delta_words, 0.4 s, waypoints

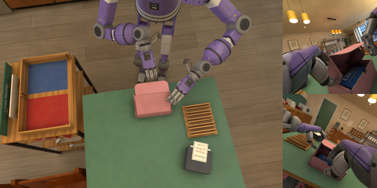R 43 1033 482, 18 93 -32, 10 -34 -93, 30, tips 15 24 124, 21 70 125, 4 69 125, -12 70 122. L 129 1050 360, -57 72 -38, 34 64 69, 48, tips 15 -15 124, 21 -78 125, 4 -78 126, -12 -79 122. Base. Camera 2005, -2 94 34, 100 2 0

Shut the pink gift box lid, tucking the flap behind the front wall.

R down 4 near 15 tipnear 1 ccw 1t500500500i500499500m500499500r500500500 L left 1 ccw 1 close 1t500500500i500501500m500500500r500500500 B500500500
